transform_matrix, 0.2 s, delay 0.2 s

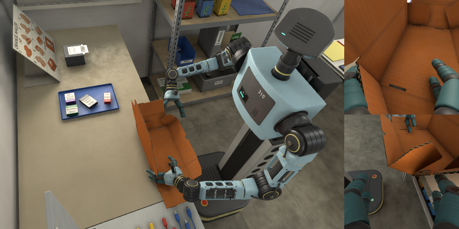R 324 -247 783, 18 81 -56, 98 -15 11, 112, tips 19 -66 131, 19 65 131, -19 66 131, -19 -67 131. L 463 37 780, 31 -79 -52, -94 -35 -1, 106, tips 19 60 131, 19 -62 130, -19 -60 131, -19 60 131. Base. Camera 677 474 1794, -28 -56 -78, -95 29 13
right matrix: -0.004 0.983 0.181 0.324 0.568 -0.147 0.810 -0.247 0.823 0.106 -0.558 0.783; gripper: 0.112; thumb: 0.019 -0.066 0.131; index: 0.019 0.065 0.131; middle: -0.019 0.066 0.131; ring: -0.019 -0.067 0.131
left matrix: 0.177 -0.935 0.307 0.463 -0.493 -0.354 -0.794 0.037 0.852 -0.011 -0.524 0.780; gripper: 0.106; thumb: 0.019 0.060 0.131; index: 0.019 -0.062 0.130; middle: -0.019 -0.060 0.131; ring: -0.019 0.060 0.131
base: 0.000 0.000 0.000

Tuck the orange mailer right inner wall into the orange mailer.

right matrix: -0.038 0.974 0.224 0.388 0.618 -0.153 0.771 -0.216 0.785 0.168 -0.596 0.790; thumb: 0.018 -0.066 0.131; index: 0.019 0.069 0.130; ring: -0.019 -0.066 0.131
left matrix: 0.148 -0.932 0.332 0.465 -0.509 -0.360 -0.782 0.037 0.848 -0.053 -0.527 0.771; gripper: 0.102; index: 0.019 -0.058 0.131; ring: -0.019 0.041 0.135
